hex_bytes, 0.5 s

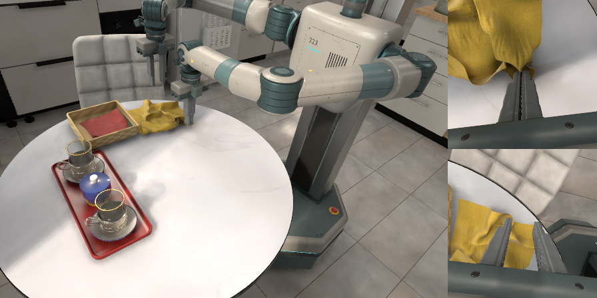R -191 581 1053, 0 100 0, 72 0 69, 35. L -58 655 916, 0 100 1, 72 0 69, 1. Camera 1409, 7 64 76, 99 -11 0

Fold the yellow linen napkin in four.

801801800800800801B926887E46E38147F981DFFF
